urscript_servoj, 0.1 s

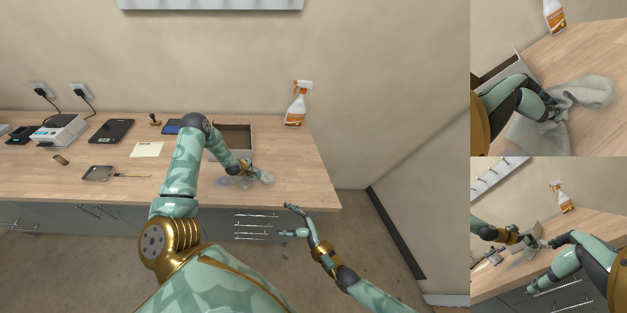R joints 81 25 51 100 -88 29 65, 346 82 81, -36 90 -26, 93 37 0, 81, tips 13 -10 103, 18 87 105, 3 89 105. L joints 120 41 4 108 10 34 -9, 437 305 13, 21 -23 -95, -77 -64 -1, 0, tips 12 -25 104, 16 -34 102, 5 -38 53. Torso joints 774. Camera 107 55 602, 44 48 -76, 73 -68 0
servoj([1.4189, 0.4448, 0.8938, 1.7404, -1.5409, 0.5076, 1.1284]) # right
rq_move(0) # right
set_thumb([0.013, -0.010, 0.103]) # right
set_index([0.018, 0.087, 0.105]) # right
set_middle([0.003, 0.089, 0.105]) # right
servoj([2.0860, 0.7171, 0.0731, 1.8824, 0.1808, 0.5887, -0.1500]) # left
rq_move(255) # left
set_thumb([0.012, -0.025, 0.104]) # left
set_index([0.016, -0.034, 0.102]) # left
set_middle([0.005, -0.038, 0.053]) # left
set_torso([0.774])

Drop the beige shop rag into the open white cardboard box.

servoj([1.4177, 0.4449, 0.8961, 1.7469, -1.5317, 0.5056, 1.1155]) # right
set_thumb([0.013, -0.010, 0.104]) # right
set_index([0.018, 0.089, 0.105]) # right
servoj([2.1098, 0.8280, 0.0251, 1.8040, 0.0844, 0.4959, -0.1718]) # left
set_thumb([0.018, -0.062, 0.083]) # left
set_index([0.023, -0.004, 0.076]) # left
